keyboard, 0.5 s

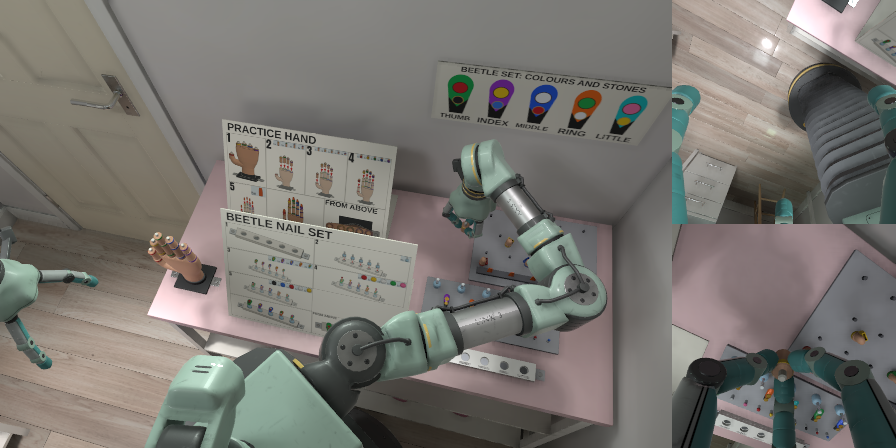R 212 1012 558, 0 100 1, 97 0 -25, 11, tips 0 -14 145, 11 6 146, -12 7 145. L -541 751 278, 0 100 0, 73 0 68, 142, tips 0 82 147, 71 -41 147, -71 -41 147. Base. Camera 1149, -7 87 49, 100 8 0

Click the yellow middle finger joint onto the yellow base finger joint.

R> a115 r78 s4 z6
